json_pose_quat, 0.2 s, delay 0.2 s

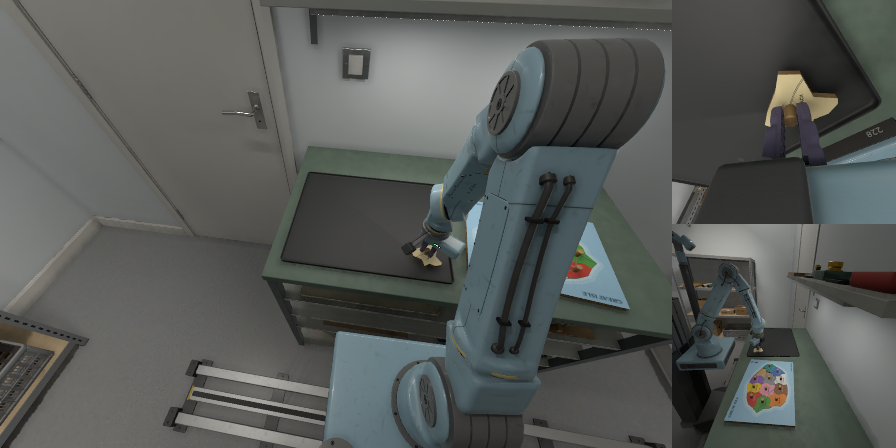R 418 -7 34, 0 0 -100, -59 -81 0, 13. Base. Camera 15 194 637, 60 8 -79, 13 -99 0
{"arm": {"position": [0.418, -0.007, 0.034], "rotation": [0.000, 0.951, -0.310, 0.000], "gripper": 0.013}, "base": [0.000, 0.000, 0.000]}

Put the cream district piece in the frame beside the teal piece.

{"arm": {"position": [0.422, -0.044, 0.080], "rotation": [0.000, 0.988, -0.156, 0.001], "gripper": 0.000}}
